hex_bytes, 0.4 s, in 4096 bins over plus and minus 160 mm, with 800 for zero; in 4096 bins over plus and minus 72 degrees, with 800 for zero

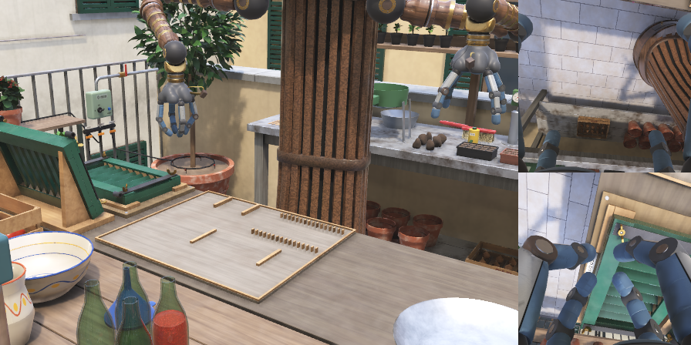R -294 502 2037, 0 100 0, -91 0 -42, 36, tips 0 -28 178, 28 0 179, 0 28 179, -28 0 178. L 593 324 1584, 0 100 0, -95 0 -31, 195, tips 0 110 179, 110 0 179, 0 -110 179, -110 0 179. Base. Camera 728, 0 31 95, 100 -1 0

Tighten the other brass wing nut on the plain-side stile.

7FF7EF7D2800800800D17800800800800800800800800800800800800806804802800800800000800800800800800800800800800800800800800800800
